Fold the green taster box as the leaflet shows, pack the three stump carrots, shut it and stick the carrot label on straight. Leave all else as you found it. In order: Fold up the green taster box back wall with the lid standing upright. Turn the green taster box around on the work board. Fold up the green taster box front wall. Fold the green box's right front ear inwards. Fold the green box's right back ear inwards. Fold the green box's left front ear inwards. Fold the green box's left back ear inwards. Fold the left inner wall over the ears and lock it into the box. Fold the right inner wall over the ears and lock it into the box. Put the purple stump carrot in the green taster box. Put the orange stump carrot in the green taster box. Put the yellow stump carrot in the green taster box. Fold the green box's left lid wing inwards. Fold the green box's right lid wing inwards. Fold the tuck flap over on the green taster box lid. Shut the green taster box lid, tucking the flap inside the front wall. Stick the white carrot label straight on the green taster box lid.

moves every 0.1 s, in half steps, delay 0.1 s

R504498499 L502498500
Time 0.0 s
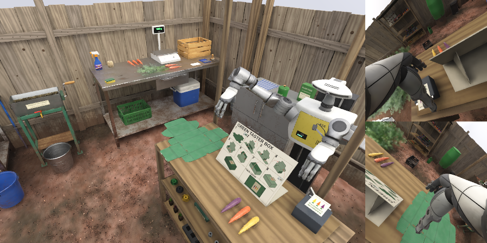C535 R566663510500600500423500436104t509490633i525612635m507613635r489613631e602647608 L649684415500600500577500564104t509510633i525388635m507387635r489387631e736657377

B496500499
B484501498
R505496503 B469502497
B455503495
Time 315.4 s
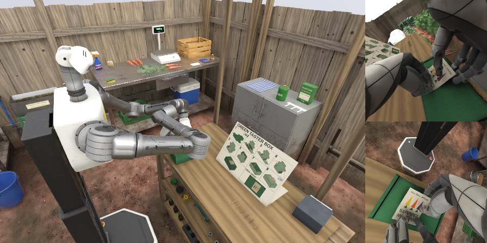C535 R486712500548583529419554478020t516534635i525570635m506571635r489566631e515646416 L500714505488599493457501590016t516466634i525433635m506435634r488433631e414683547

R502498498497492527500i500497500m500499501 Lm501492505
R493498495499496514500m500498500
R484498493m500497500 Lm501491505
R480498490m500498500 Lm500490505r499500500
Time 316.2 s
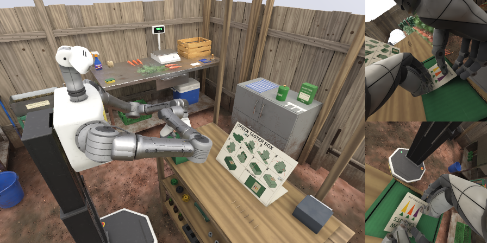C535 R481712498529591529411537472016t516534634i525566635m506567635r489567631e515647412 L500714505488599493457501590015t516466634i525433636m506435635r488432631e414683547

R488500490m500499500
L498510498m500488505
R498498498
Lm501488505
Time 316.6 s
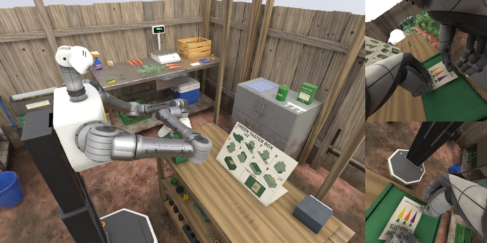C535 R478712496528592529411536472016t516534634i525566635m506566635r489567631e515648412 L500714505488599493456501590016t516466634i525433636m506435635r488432631e414683547

hold
Lm501487505
hold
R502500498
hold
Lm500486505
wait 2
R498480478t499497500i500504500m500504500r500504500 Lm500486505
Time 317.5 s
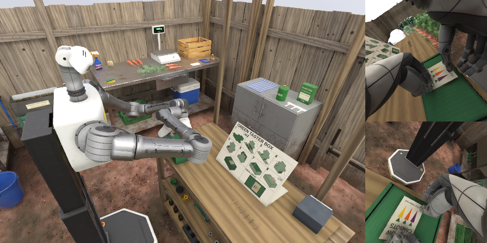C535 R479712497528592529411536472016t516534634i525566635m506566635r489567631e515648412 L500714505488599493456501590016t516466634i525433636m507434635r488432631e414683547

R498462456t499493500i500507500m500507500r500507500 L497506496
R512454433t498490500i500510500m500510500r500510500 L490490490504500501500m500486505
R527458416t498489500i500511500m500511500r500511500 L478472482508502499500m500486505
R540464407m500508500 L463476476
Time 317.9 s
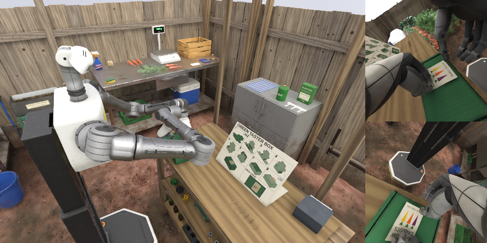C535 R479706489528592529411536472028t515529634i525573635m506572635r489573631e518645405 L499713505488599494456500590019t516466634i525433636m506428638r488432631e414683547

R546468408 L450488473m500508498
R553472411 L446500473500500500500m500512496
R557474414 L453506478m500512496
R559476414 L473514487
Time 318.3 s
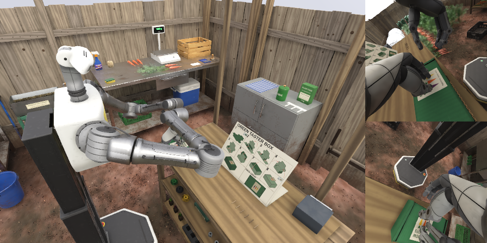C535 R489699470528591529411536472043t514521634i525580635m506580635r489581631e523638384 L490710500489599497457498590020t516466634i525433636m506427638r488432631e408685549

R559476414 L489522494
R561476413 L495522497
R556478420 L496520499
R533486449 L496514499
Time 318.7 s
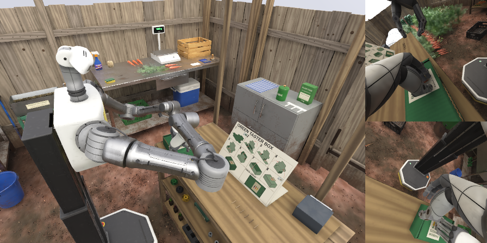C535 R502694452528592529411536472043t514521634i525580635m506580635r489581631e522631363 L487714498489599496457498590017t516466634i525433636m506433635r488432631e404687548

hold
hold
Lt500497499i500503499
R498498502 Lt501492498i500505498m500500501
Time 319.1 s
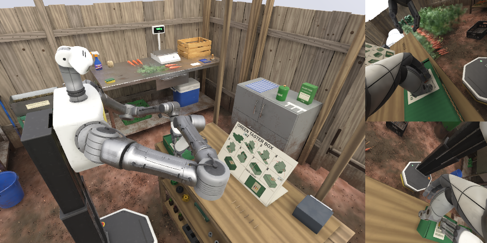C535 R506692445528592529411536472043t514521634i525580635m506580635r489581631e521628356 L487715498490599496457499590015t516466634i525433636m506435634r488433631e404688548

Lt501487496i499508497m500501500
R498498500 Lt501488496i499506498m500502500
R496498503 Lt499507502i500495502m500498502
Lm500497503
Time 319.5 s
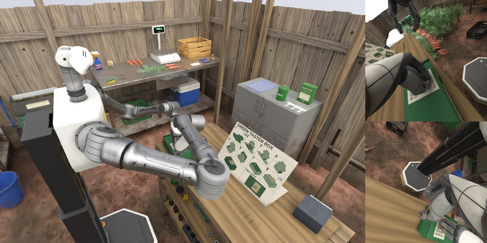C535 R506692445528592529411536472043t514521634i525580635m506580635r489581631e521628356 L487715497490599496457499590000t518455631i524440633m506436633r488434630e404688548

Li501494502m500496503
Lt499504501m500496503
Lm500495504r500499501
L495492505500498502500t499505501i500496500m501491504r501495501e504502499
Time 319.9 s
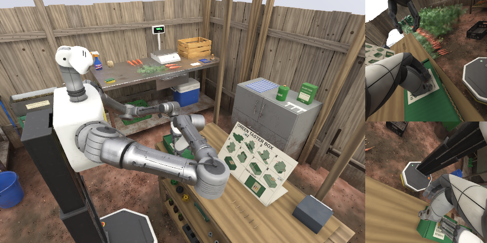C535 R506692446528592529411536472043t514521634i525580635m506580635r489581631e521628357 L487715498490599496457499590014t516465634i525434635m506436634r488433631e404688548

L492458510t498509500i500493500m501486503r501491501e507492507
L480436526497492496500t498510500i500490500m501483501r500489500
L463432552496484491500t498511500i500489500m500490499r500490500
L445446573493478487500t499507500m499496499
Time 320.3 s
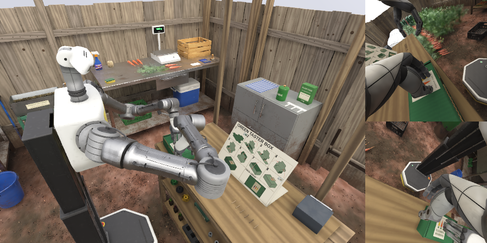C535 R506692446528592529411536472043t514521634i525580635m506580635r489581631e521628357 L486708500491599495455500589031t515472634i525427635m507423637r489425632e403687550

L438450583493478485500m499501499
L439454587493476485500
L443454586491476485500e402490520
L442454584491476485500e403490512
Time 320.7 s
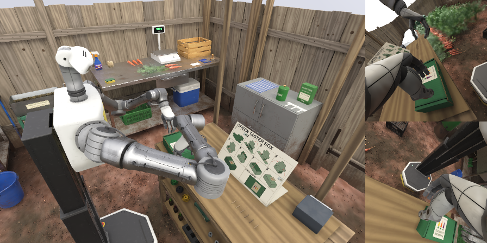C535 R506692446528592529411536472043t514521634i525580635m506580635r489581631e521628357 L474697516503599490441510581044t514479634i525419635m506419636r489419632e383684558

L440456582493476485500e406488507
L453466564494482489500
L475482531497490496500
L494494509
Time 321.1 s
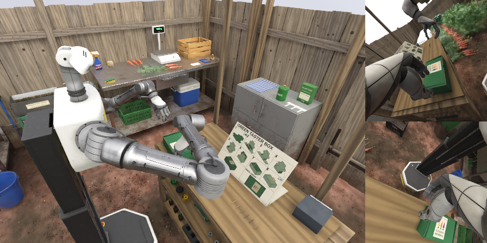C535 R506692446528592529411536472043t514521634i525580635m506580635r489581631e521628357 L464688532515598485431521569044t514479634i525419635m506419636r489419632e363682559

hold
hold
hold
hold
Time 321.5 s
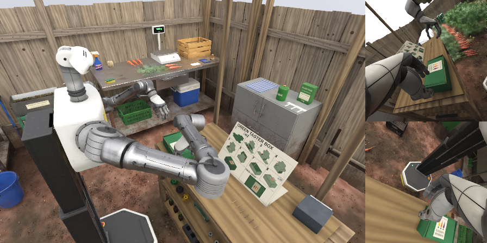C535 R506692446528592529411536472043t514521634i525580635m506580635r489581631e521628357 L463688534515598486430521568044t514479634i525419635m506419636r489419632e362682560

hold
hold
hold
hold
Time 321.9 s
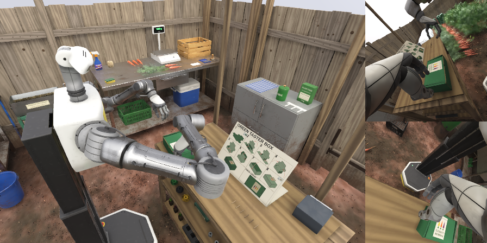C535 R506692446528592529411536472043t514521634i525580635m506580635r489581631e521628357 L463688534515598486430521568044t514479634i525419635m506419636r489419632e362682560

hold
hold
hold
hold
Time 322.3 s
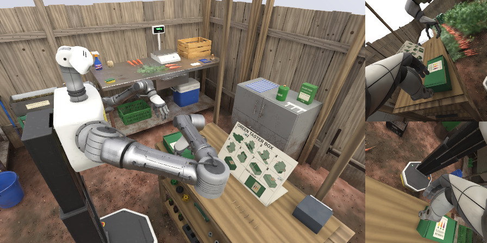C535 R506692446528592529411536472043t514521634i525580635m506580635r489581631e521628357 L463688534515598486430521568044t514479634i525419635m506419636r489419632e362682560

hold
hold
hold
hold
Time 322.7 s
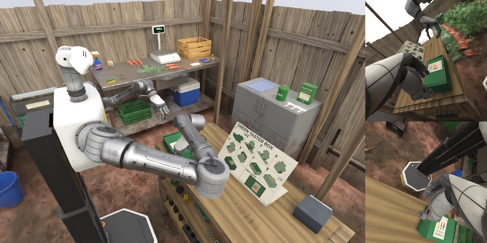C535 R506692446528592529411536472043t514521634i525580635m506580635r489581631e521628357 L463688534515598486430521568044t514479634i525419635m506419636r489419632e362682560

done
